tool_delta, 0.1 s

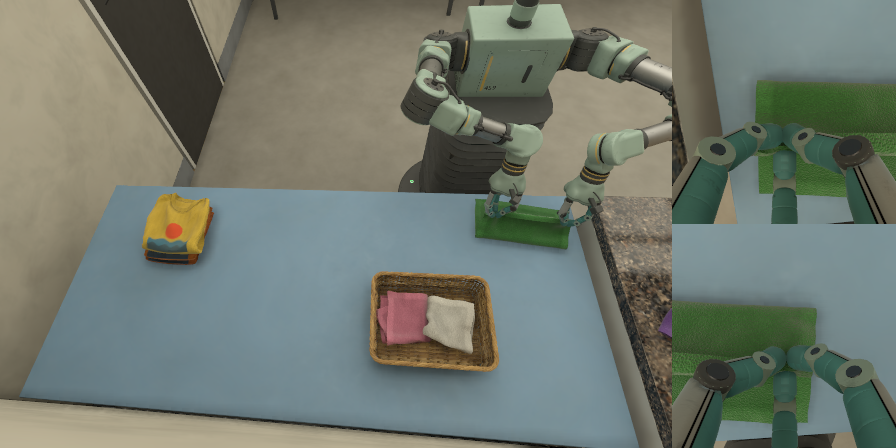R 415 942 559, -6 95 -31, -79 15 59, 4, tips 0 -7 147, 9 6 147, -10 7 146. L 607 942 521, -6 95 -31, -94 -16 -31, 2, tips 0 6 147, 6 -5 147, -11 -6 145. Base. Camera 1835, -6 87 49, 100 7 0

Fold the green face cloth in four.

R474515510505509500539t500533475i462477462m535478466 L474486510494508500541t500468475i464523462m534519469 B500500500
